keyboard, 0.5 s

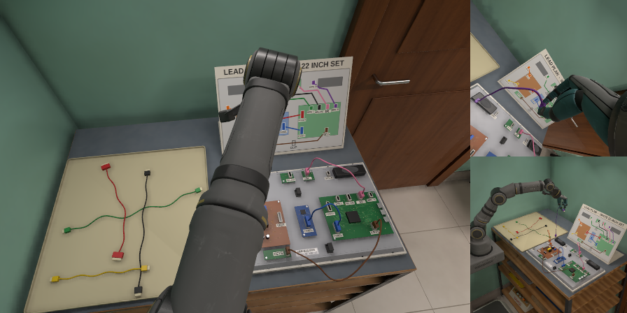R 61 420 412, 19 98 3, -11 -1 99, 2, tips 12 28 104, 13 49 105, 6 37 53. Base. Camera 1601, 0 81 59, 100 0 0

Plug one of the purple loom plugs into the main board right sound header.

> d73 f13 s23 j1 x2 thumb 0 -1 0
